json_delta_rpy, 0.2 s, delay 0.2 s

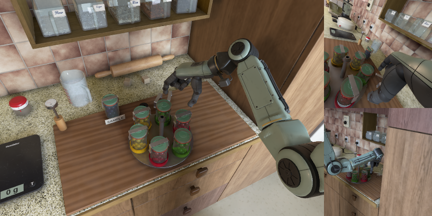R 623 -18 127, 7 23 -97, 82 54 18, 55, tips 20 6 148, 20 106 149, 8 53 89, -13 48 80. Base. Camera 185 336 654, 58 -38 -73, -51 -86 4

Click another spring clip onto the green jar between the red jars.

{"arm": {"position": {"x": 10.1, "y": -3.3, "z": -4.9}, "rotation": {"roll": 2.4, "pitch": 0.8, "yaw": -7.4}}}
